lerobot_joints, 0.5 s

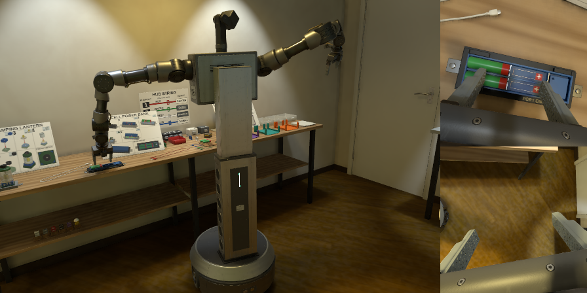R joints 56 139 -59 89 -69 33 -146, 104 -778 511, 41 -14 -90, 36 -88 30, 110. L joints 45 89 -127 84 19 -2 -75, 245 719 49, 46 12 -88, 24 -97 0, 80. Torso joints 876. Base. Camera -1634 553 623, 92 -28 -28, -31 -95 -4
{"right_j1.pos": 56.2, "right_j2.pos": 138.5, "right_j3.pos": -59.4, "right_j4.pos": 89.3, "right_j5.pos": -69.0, "right_j6.pos": 32.8, "right_j7.pos": -145.8, "right_grip.pos": 100, "left_j1.pos": 45.3, "left_j2.pos": 89.0, "left_j3.pos": -126.9, "left_j4.pos": 84.2, "left_j5.pos": 19.1, "left_j6.pos": -2.2, "left_j7.pos": -75.4, "left_grip.pos": 73, "t1.pos": 876.3, "forward.pos": 0.0, "left.pos": 0.0, "turn_left.pos": 0.0}

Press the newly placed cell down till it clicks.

{"right_j1.pos": 56.3, "right_j2.pos": 138.5, "right_j3.pos": -59.6, "right_j4.pos": 89.3, "right_j5.pos": -69.0, "right_j6.pos": 32.8, "right_j7.pos": -145.9, "right_grip.pos": 100, "left_j1.pos": 42.6, "left_j2.pos": 84.9, "left_j3.pos": -128.1, "left_j4.pos": 80.3, "left_j5.pos": 22.4, "left_j6.pos": -2.3, "left_j7.pos": -72.4, "left_grip.pos": 73, "t1.pos": 875.9, "forward.pos": 0.0, "left.pos": 0.0, "turn_left.pos": 0.0}
